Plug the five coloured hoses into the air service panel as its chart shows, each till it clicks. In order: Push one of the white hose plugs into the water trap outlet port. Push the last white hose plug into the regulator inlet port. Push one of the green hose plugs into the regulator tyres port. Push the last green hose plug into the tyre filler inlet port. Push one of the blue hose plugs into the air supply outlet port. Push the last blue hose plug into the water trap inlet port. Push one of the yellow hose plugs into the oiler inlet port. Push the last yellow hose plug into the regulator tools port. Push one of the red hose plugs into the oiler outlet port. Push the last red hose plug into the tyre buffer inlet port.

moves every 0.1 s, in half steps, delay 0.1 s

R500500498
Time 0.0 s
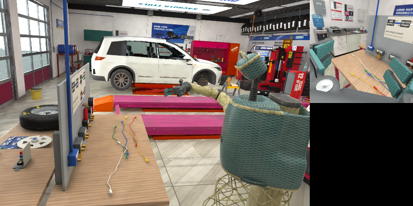C514 R538578645444506417420520556112e662603764

B505500500
B517500500
B532500500
B544500500
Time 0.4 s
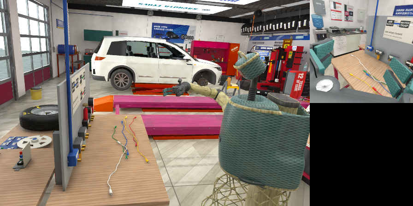C514 R532578646444506417420520556112e655603765

B552500499
B555500499
B552500500
B543500500
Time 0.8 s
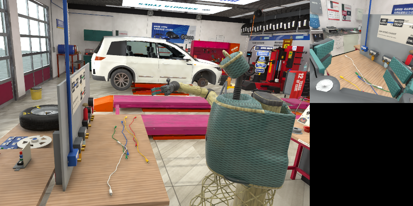C514 R508578649444506417420520556112e633603768

B530500500
B515500500
hold
hold
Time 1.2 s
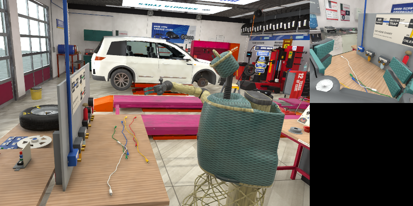C514 R501578650444506417420520556112e625603769

hold
hold
hold
hold
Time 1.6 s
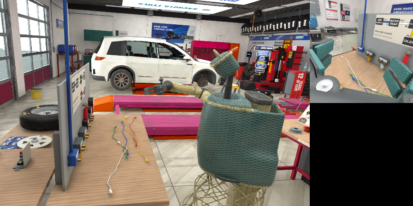C514 R501578650444506417420520556112e625603769

hold
hold
R497496497500500502500
R497494495501500504500
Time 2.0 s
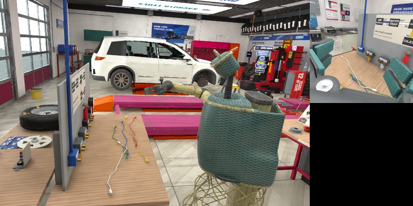C514 R501578649444506417420520556112e625603769

R494494493501498504500
R492492493501498506500
R490488492501498506500
R490488490502500508500
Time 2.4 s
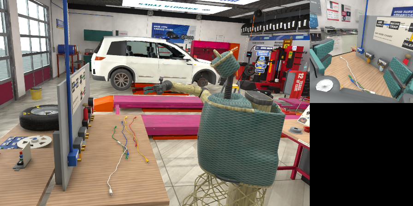C514 R499576648445505417418516555112e623600769

R487486488500500510500
R485486487500498510500
R481484486502498510500
R480484484503500512500
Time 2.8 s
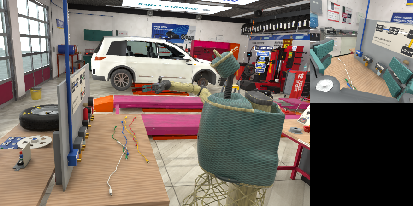C514 R496573646445501416417510555112e619595768

R478482482503502514500
R474482483503502514500
R471482482503502514500
R469484478503502514500e464470494
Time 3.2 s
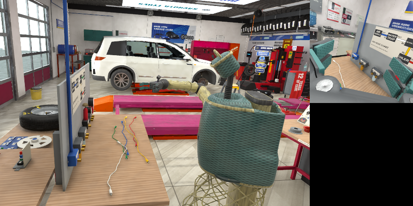C514 R490569642444498417417500556112e612590767

R466486477503504514500e461468492
R462488478505504513500e457472491
R460490476505506513500e455472489
R459494472507506513500e452470488
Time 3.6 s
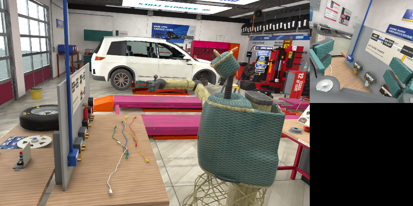C514 R482566637442495418419490558112e603583765

R457496471509506512500e448476487
R454500469509508512500e446478485
R454506469510508510500e445478483
R453510465512508510500
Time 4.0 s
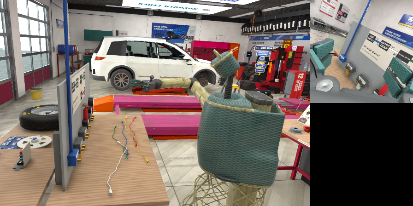C514 R473566631439495421423479561112e592578762

R453514461514506509500
R455520461516506507500e440484478
R458522458518506506500e440486476
R457532452519506504500e433492474
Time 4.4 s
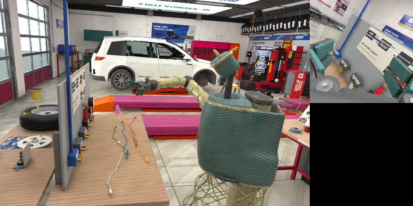C514 R463570623436500423427468561112e579574758

R458536448519502504500e430498472
R466538450519500502500e437500475
R473538451521500502500e439500473
R476542448523498501500e438504471
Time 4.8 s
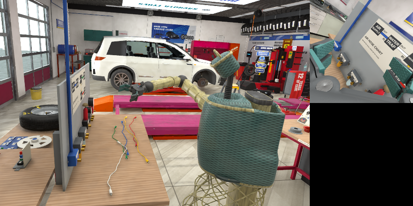C514 R455578612435510425428458556112e565573752

R479548443522494499500e440504470
R484546444520492500500e442508470
R490546445520490500500e444510469
R495548442522488497500e444514469
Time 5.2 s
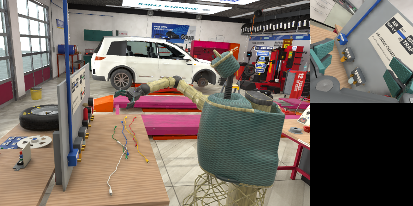C514 R452588600439522424425451545112e552575745

R499546441520486498500e446516469
R506544443518484498500e450516470
R510542444516484499500e452516470
R513542446516482499500e454518469
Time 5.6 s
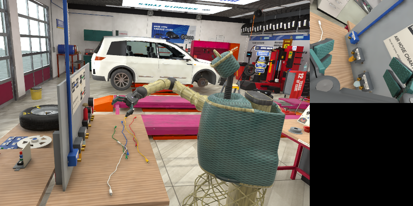C514 R453598588449534421421447529112e541579738

R515538448514482499500e459518470
R519534449512482497500e461520472
R520530453510482498500e466518475
R521526456510480498500e468516474
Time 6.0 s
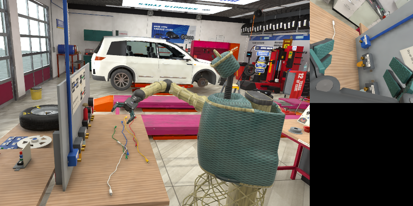C514 R456606577460542419417445513112e532583732

R522524458508482498500e470516476
R520522461506484499500
R519518467504484499500
R518514471504486499500
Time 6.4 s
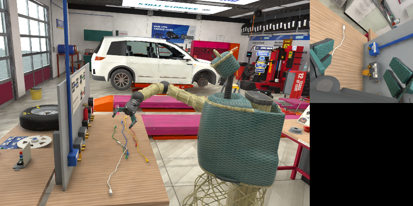C514 R461611569471546416416446499112e526586727

R517512476502488500500
R516508478502488500500e487508488
R513508483502490500500
R508504488
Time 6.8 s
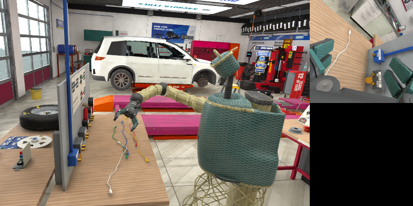C514 R464613564478548415416446491112e523588724

R505504493500496500500
hold
hold
hold
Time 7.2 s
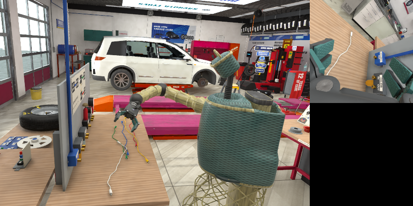C514 R464613564480548415416446490112e523589723

R502498498
hold
R498506490503500497460
R494518475507500494460
R490532453512500489460
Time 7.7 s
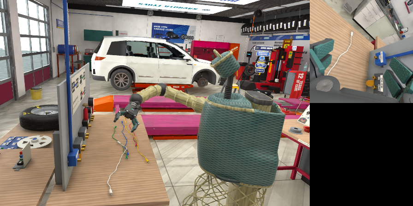C514 R464615561481550416415448488103e521588721

R483548432518500482460
R480556418522498479460
R479560413524496478460
R479562413526496480475
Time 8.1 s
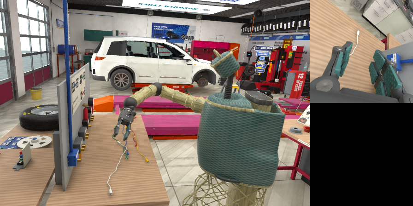C514 R460626545491565424409464480031e508585701

R478560411528496479500
R480562410528494479500
R480562410529492481500
R479558414529492483500
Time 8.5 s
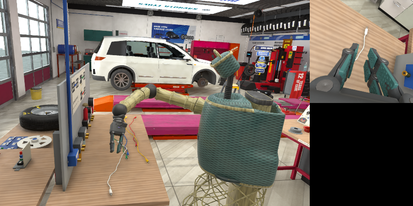C514 R456640525506579439406483469024e496586672

R480554418528492486500
R485546430524492489500
R489534451517494492500
R494518473509498496500
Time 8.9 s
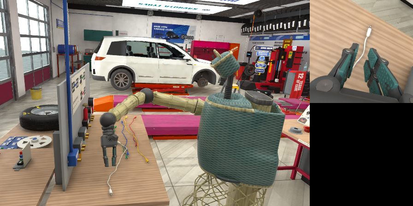C514 R452650510518587454408499462024e491589646

R496506491504500499500
hold
R500498502
hold
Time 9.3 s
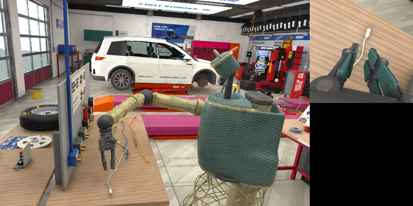C514 R452651509518588456408500462024e491589643

R503502493
R507510476500502500500
R513518456500506500500
R517524439500508502500e501494451
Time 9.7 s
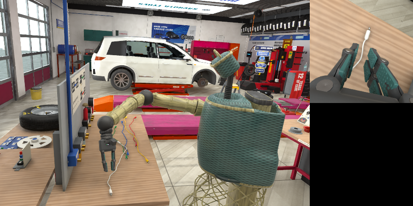C514 R453653504518588456407500463024e491590640

R523528427498508502500
R523528427498510500500
R520528440498508500500
R512524461
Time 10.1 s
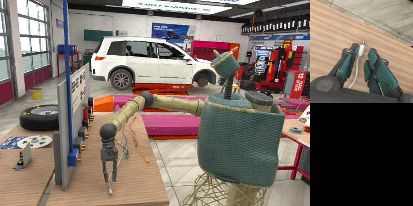C514 R458659490515588454405500469024e491591628

R505516478
hold
hold
hold
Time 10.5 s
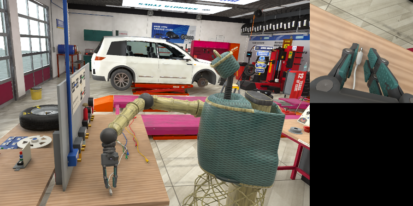C514 R459661487514588454405499469024e491592625

hold
R502500500
R502504500
R502508498
R502510498
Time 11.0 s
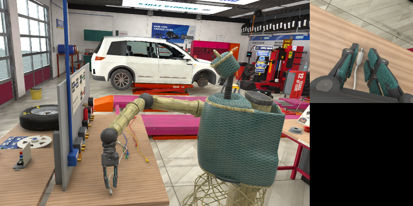C514 R459662487514588454405499469024e491592625

R502510498
R502510498
R502510498
R502510498
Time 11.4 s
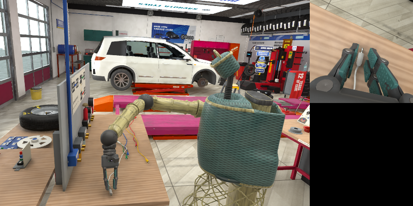C514 R459664486514588454405499469024e491594624

R500510500
R500510500
R500510500
R502510500
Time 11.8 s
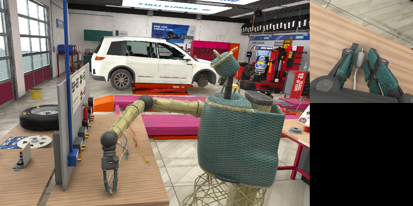C514 R459666486514588454405499470024e491595624

R500508500
R500508500
R500500500
hold
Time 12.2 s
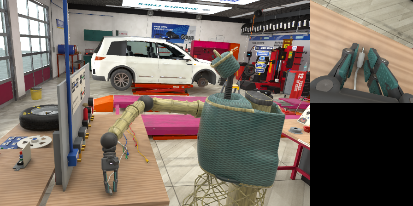C514 R459667486514588454405499470024e491595624

hold
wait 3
R500500500500500500476
R500502500
hold
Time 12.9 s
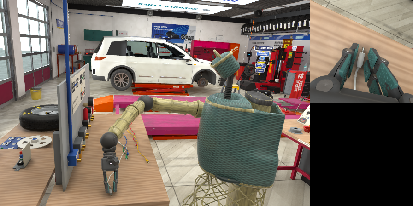C514 R459667486514588454405499470018e491596624

hold
hold
hold
R498482502500504500500
R497460507500510500500
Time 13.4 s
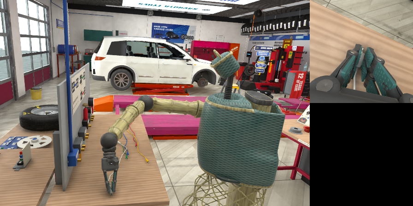C514 R459667486514588454405499470012e491595624

R493436526500518500500
R488428548500526500500
R480424568500534500500
R480432578500536500500
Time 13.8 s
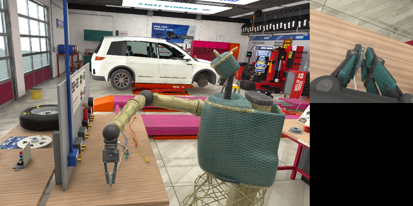C514 R457654493506588452401499485012e493581635

R479442582500536500500e523418575
R477452589500536500500
R475466593502536500500
R474478598502538500500
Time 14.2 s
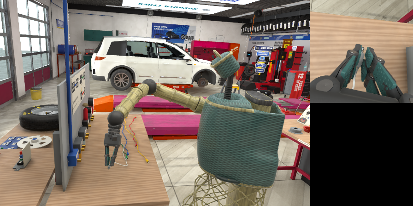C514 R452642512493587452401499513012e498565651

R475488600500538498500
R474494604500536500500
R474498606500536500500
R474498604502536500500e538448553
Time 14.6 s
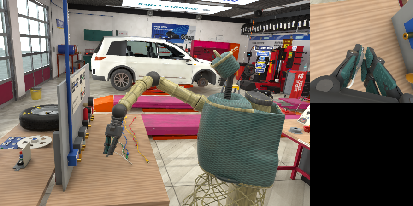C514 R446640534480587456408499540012e505554667

R474500604502536500500e539448545
R474498606502538500500
R474498606500538500500
R474500606502538500500
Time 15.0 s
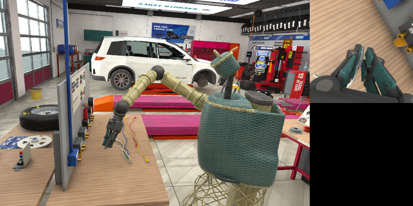C514 R441640556469588463423500563012e513544677

R476500604502536500500
R474498604502536500500
R474498606502538500500
R474498606500538502500
